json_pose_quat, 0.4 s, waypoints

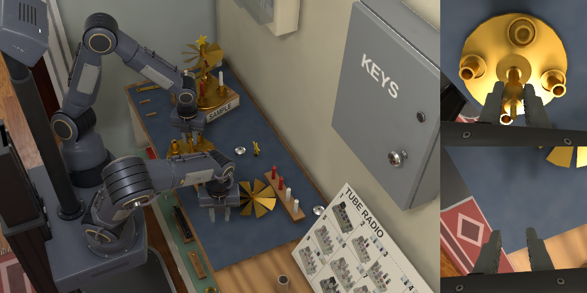R 362 -261 135, 0 1 -100, 94 -34 0, 29. L 407 98 95, 0 0 -100, 77 -63 0, 23. Base. Camera 34 -1103 1386, 26 64 -73, 92 -40 -3
{"right": {"position": [0.362, -0.261, 0.135], "rotation": [0.002, -0.819, -0.574, -0.002], "gripper": 0.029}, "left": {"position": [0.407, 0.098, 0.095], "rotation": [0.002, -0.903, -0.429, -0.001], "gripper": 0.023}, "base": [0.000, 0.000, 0.000]}

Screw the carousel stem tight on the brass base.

{"right": {"rotation": [0.001, -0.819, -0.574, -0.002]}, "left": {"position": [0.407, 0.097, 0.095], "rotation": [0.002, -1.000, 0.006, 0.003], "gripper": 0.015}}
